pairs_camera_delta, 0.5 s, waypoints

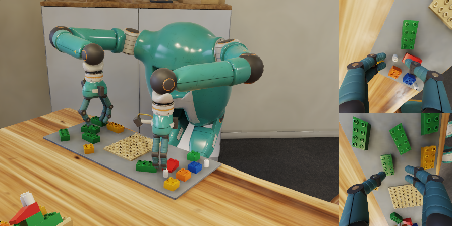R -259 25 1244, -3 93 36, 71 -23 66, 41, tips 0 -30 145, 12 28 147, -12 28 147. L -20 134 1020, -2 93 36, 15 -35 92, 40, tips 0 29 145, 12 -28 146, -12 -28 146. Base. Camera 552, 3 -93 -36

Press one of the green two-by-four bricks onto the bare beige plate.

R: position x=-13 y=+22 z=-1 rotation rx=+0.0 ry=-4.1 rz=-1.2 grip=+1 thumb thumb_x=+0 thumb_y=+0 thumb_z=+1 index index_x=+0 index_y=+0 index_z=+1 middle middle_x=+0 middle_y=+0 middle_z=+1 | L: position x=+0 y=+0 z=+0 grip=+1 thumb thumb_x=+0 thumb_y=+0 thumb_z=+0 index index_x=+0 index_y=+0 index_z=+0 middle middle_x=+0 middle_y=+0 middle_z=+0
